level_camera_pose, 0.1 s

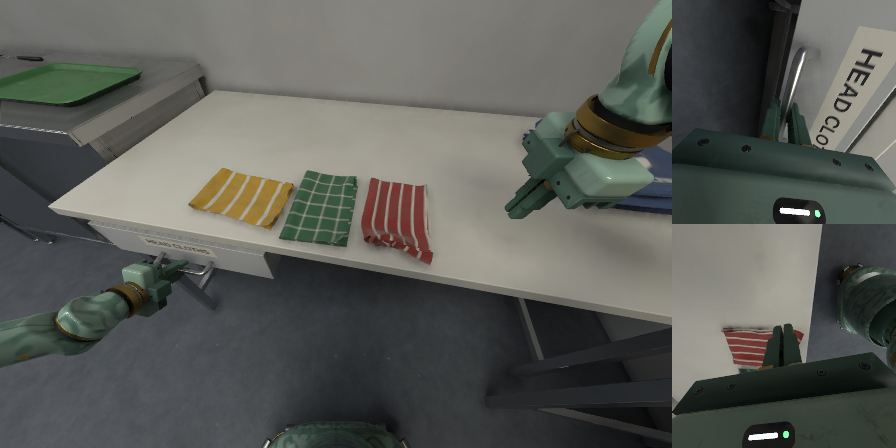R 274 243 234, -1 99 13, 1 13 -99, 2. L -397 515 285, 17 54 82, 11 -84 53, 12. Base. Head 0 50. Camera 1193, 0 77 64, 100 0 0
R569561309499599513501513401002 L401629321517554582511416553012 B500500500 E500500

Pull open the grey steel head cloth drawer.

R569561308499599513501513401006 L400628320517554582512416553000
